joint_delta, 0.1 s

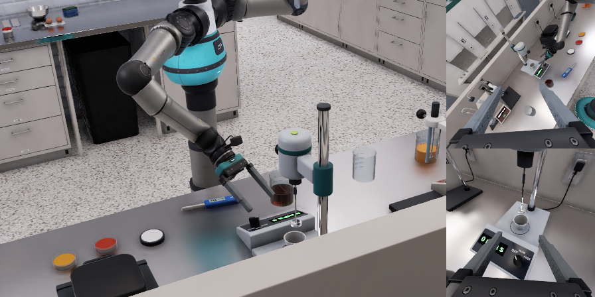R joints 47 88 -103 118 -23 -50 -55, 354 -425 139, 76 -29 -59, -37 -93 -2, 80. L joints 74 46 -24 116 -74 88 -30, 367 65 568, 27 -78 -56, -91 -2 -42, 80. Torso joints 488. Camera 829 -1704 980, -36 82 -45, 92 38 -7

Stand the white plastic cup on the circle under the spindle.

done
